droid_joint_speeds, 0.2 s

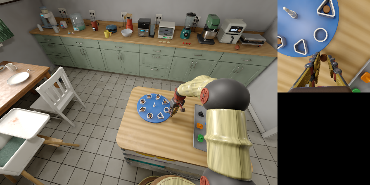R joints -12 23 29 88 -1 39 -23, 614 119 94, 1 -1 -100, 57 -82 1, 23. Torso joints 307. Base. Camera 53 219 915, 62 22 -75, 33 -94 0

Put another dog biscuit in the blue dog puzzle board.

[-0.39, 0.00, 0.01, 0.00, -0.01, -0.01, 0.47, 0.84, 0.000, 0.000, 0.000, 0.00]
